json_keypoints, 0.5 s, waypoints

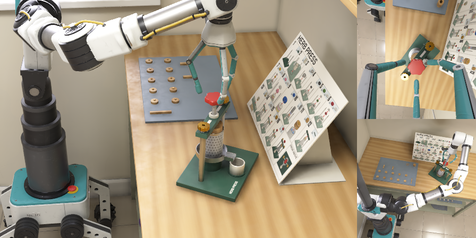R 534 -540 256, 0 0 -100, 93 -38 0, 68, tips 0 -40 200, 34 20 199, -35 20 200. Base. Camera 272 -1814 1025, 11 83 -55, 99 -12 2
{"arm": {"points": [534.6, -540.0, 376.4, 493.7, -523.5, 256.4, 575.0, -556.6, 256.3], "thumb": [0.0, -40.3, 199.5], "index": [34.4, 20.4, 199.2], "middle": [-35.1, 20.3, 199.8]}, "base": [0.0, 0.0, 0.000]}

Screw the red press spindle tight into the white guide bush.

{"arm": {"points": [533.8, -539.6, 362.4, 501.8, -526.3, 242.4, 565.5, -552.8, 242.3], "thumb": [0.0, -30.3, 199.6], "index": [26.9, 15.8, 199.2], "middle": [-25.6, 14.7, 199.9]}, "base": [0.0, 0.4, 0.000]}
